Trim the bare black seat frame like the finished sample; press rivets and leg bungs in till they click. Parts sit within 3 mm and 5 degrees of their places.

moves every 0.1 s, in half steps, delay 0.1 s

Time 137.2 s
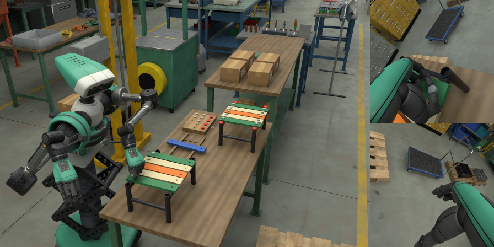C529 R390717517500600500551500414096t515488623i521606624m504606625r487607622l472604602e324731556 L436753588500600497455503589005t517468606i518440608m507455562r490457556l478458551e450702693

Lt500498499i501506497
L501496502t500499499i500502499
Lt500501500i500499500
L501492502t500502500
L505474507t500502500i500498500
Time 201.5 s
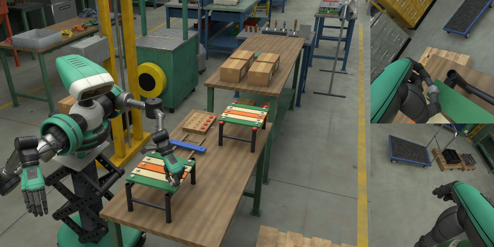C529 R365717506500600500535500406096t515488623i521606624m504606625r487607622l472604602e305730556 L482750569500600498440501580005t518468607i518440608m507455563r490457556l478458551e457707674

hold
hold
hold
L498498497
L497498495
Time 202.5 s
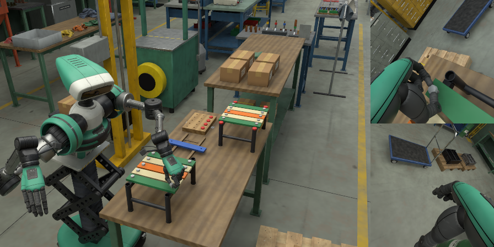C529 R365717506500600500535500406096t515488623i521606624m504606625r487607622l472604602e305730556 L482750567500600498440501580005t518468607i518440608m507455563r490457556l478458551e456707672

hold
hold
L501498502
hold
hold
hold
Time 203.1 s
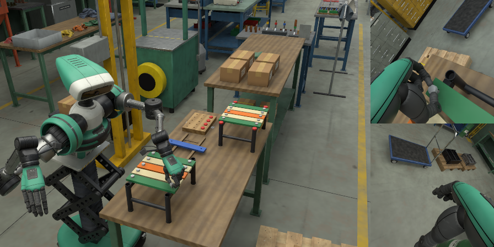C529 R365717506500600500535500406096t515488623i521606624m504606625r487607622l472604602e305730556 L482750568500600498440501580005t518468607i518440608m507455563r490457556l478458551e456707673

L499500503
hold
L501500502
hold
hold
hold
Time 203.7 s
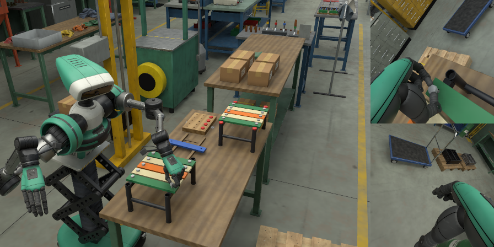C529 R365717506500600500535500406096t515488623i521606624m504606625r487607622l472604602e305730556 L482750568500600498440501580005t518468607i518440608m507455563r490457556l478458551e456707673

hold
L498502501
L498508501
L501514502
L503514501
L501508502
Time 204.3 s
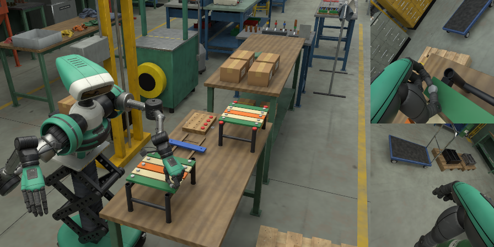C529 R365717506500600500535500406096t515488623i521606624m504606625r487607622l472604602e305730556 L482753568500600498440501580005t518468607i518440608m507455563r490457556l478458551e457708673

hold
hold
Lt500497499i501506497
L500498500t500499500i500502499
L500496500t500501500i500499500
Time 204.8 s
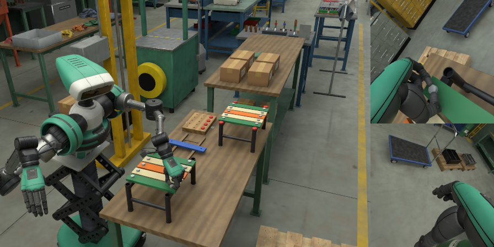C529 R364717506500600500535500406096t515488623i521606624m504606625r487607622l472604602e305730556 L482753568500600498440501580006t518468607i518440608m507455563r490457556l478458551e457708673

L501492502t500501500
L506474508t500502500i500498500e504482509
L512456521t500503500i500498500e509474520
L526456552t499506500i499493499m500501502r500501501l500501501e525480553
L543470584t499508501i499491500m500501505r500501502l500501504e537490579
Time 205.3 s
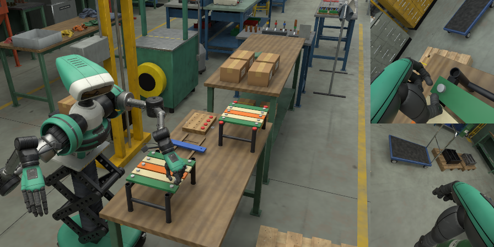C529 R364717506500600500535500406096t515488623i521606624m504606625r487607622l472604602e305730556 L485746574500600498440502580012t518472607i518436608m507455563r490457556l478459551e459704679

L549484600t499506500m500501506r500502506l500501503e537498593
L550490601501502502500t499503499m500500506r500501504l501501506e529500594
L549494602m499500506r500501507e521504595
L544498603m499500505r500501505e516506594
L543500604r500501503l500500502e509508594
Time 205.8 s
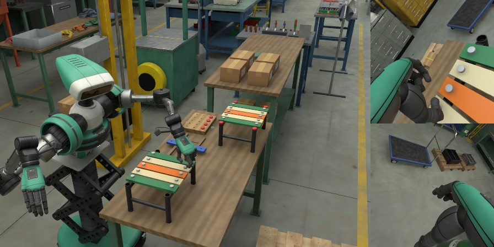C529 R364717506500600500535500406096t515488623i521606624m504606625r487607622l472604602e305730556 L498743601500600498441502581020t517478606i517429608m506456572r490460564l479460558e467705705

L543498604r500500502e502508591
L541498605l500501501e495508588
L537500606501502502500e490508584
L535500604e485506583
L534502605
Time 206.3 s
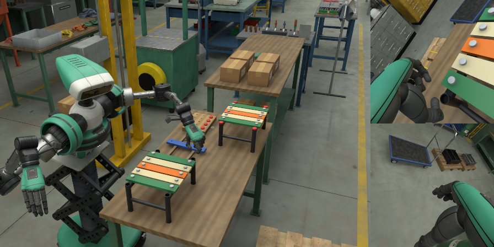C529 R365717506500600500535500406096t515488623i521606624m504606625r487607622l472604602e305730556 L509743630500600498441501581020t517478606i517429608m506456574r490460566l479461560e465707729

L532500607m500500501
L532498607
L530500608502502499500
L529500609e467500564
L526498608e463498562
